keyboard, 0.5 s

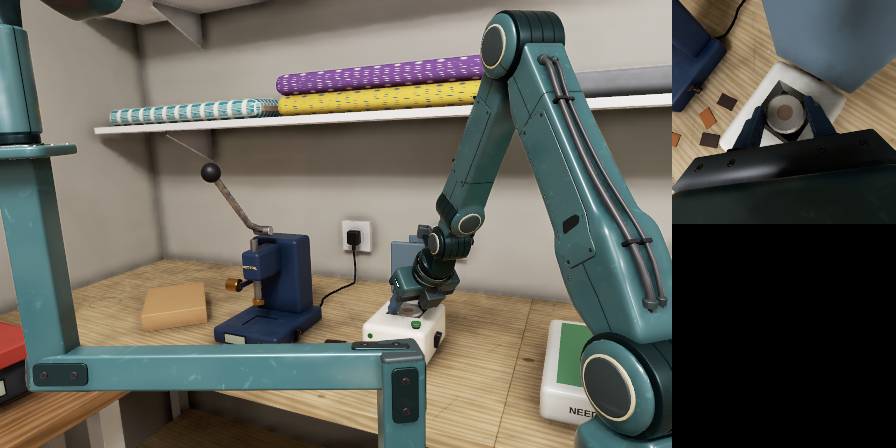R 125 345 879, -21 73 65, 95 0 31, 54. Camera 1288, -1 20 98, 100 4 0

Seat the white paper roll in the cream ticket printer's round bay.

> f1 z15
